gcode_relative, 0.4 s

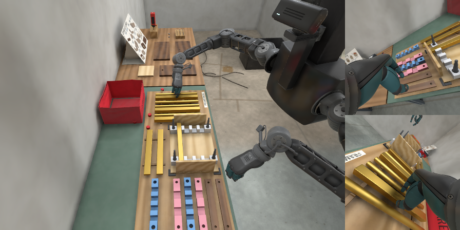R 500 -409 839, 18 1 -98, 26 96 5, 16, tips 15 25 124, 15 68 125, 7 43 74, -10 40 66. L 477 275 971, 0 0 -100, -100 0 0, 12, tips 15 -28 124, 15 -66 125, 6 -44 74, -10 -40 66. Base. Camera 811 599 1698, -19 -68 -70, -96 28 -1

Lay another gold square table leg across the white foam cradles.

T1 G91 G1 X0.0 Y-0.1 Z-12.6 A0.0 B0.0 C0.0 S15.4
